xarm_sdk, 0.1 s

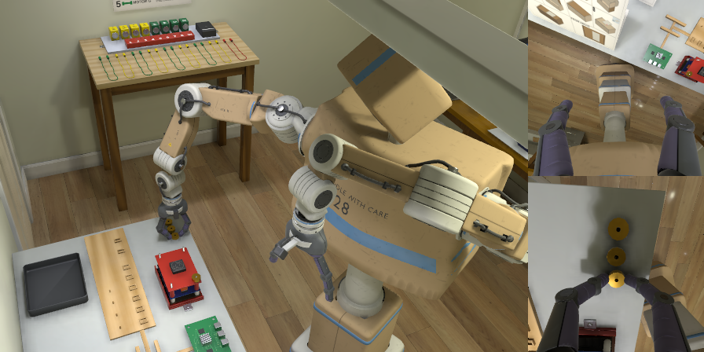R 138 -612 837, 0 0 -100, -92 40 0, 20, tips 0 -18 146, 0 19 147. L 284 -21 1233, 0 0 -100, 0 -100 0, 126, tips 0 75 146, 0 -74 147. Base. Camera 925 390 2095, -60 -50 -62, -66 75 5
right.set_servo_cartesian([138.5, -611.9, 836.8, 179.9, -0.2, -113.8])
right.set_gripper_position(137)
right.move_thumb(0.0, -17.8, 146.0)
right.move_index(0.0, 19.1, 146.5)
left.set_servo_cartesian([283.6, -20.8, 1232.8, -179.9, 0.1, 0.0])
left.set_gripper_position(850)
left.move_thumb(0.0, 74.6, 146.0)
left.move_index(0.0, -74.0, 146.6)
base.move(0.0, 0.0, 0.0)

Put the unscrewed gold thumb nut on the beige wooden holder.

right.set_servo_cartesian([138.4, -612.0, 836.9, 179.9, -0.2, -113.8])
right.set_gripper_position(163)
right.move_thumb(0.0, -20.8, 146.0)
right.move_index(0.0, 22.1, 146.5)
left.set_servo_cartesian([283.7, -20.9, 1232.8, -179.9, 0.1, 0.0])
